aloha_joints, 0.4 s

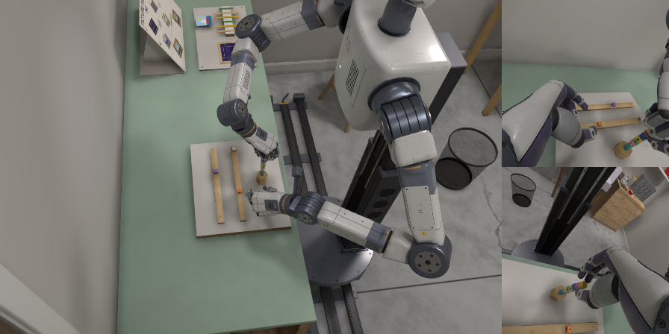R joints 55 21 -84 96 94 -85 -88, 340 -3 186, 1 0 -100, -94 35 -1, 16, tips 15 32 125, 24 62 125, 6 62 125, -10 40 66, -21 40 59. L joints -20 45 -21 124 33 -27 58, 381 132 191, 7 -74 -67, -100 -10 0, 20, tips 15 -22 124, 15 -71 126, 6 -43 74, -10 -41 66, -21 -39 59. Torso joints 895. Base. Camera 541 828 1388, -10 -55 -83, -99 14 3
[-0.347, 0.784, -0.366, 2.161, 0.578, -0.477, 1.008, 0.21, 0.015, -0.022, 0.124, 0.015, -0.071, 0.126, 0.006, -0.043, 0.074, -0.010, -0.041, 0.066, -0.021, -0.039, 0.059, 0.961, 0.365, -1.460, 1.673, 1.636, -1.475, -1.543, 0.16, 0.015, 0.032, 0.125, 0.024, 0.062, 0.125, 0.006, 0.062, 0.125, -0.010, 0.040, 0.066, -0.021, 0.040, 0.059, 0.895, 0.000, 0.000, 0.000]

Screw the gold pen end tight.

[-0.346, 0.784, -0.367, 2.160, 0.578, -0.476, 1.008, 0.21, 0.015, -0.022, 0.124, 0.015, -0.071, 0.125, 0.006, -0.043, 0.074, -0.010, -0.041, 0.066, -0.021, -0.039, 0.059, 1.068, 0.157, -1.614, 1.542, 1.628, -1.783, -2.090, 0.16, 0.015, 0.032, 0.124, 0.024, 0.062, 0.125, 0.006, 0.062, 0.125, -0.010, 0.041, 0.065, -0.021, 0.039, 0.060, 0.895, 0.000, 0.000, 0.000]
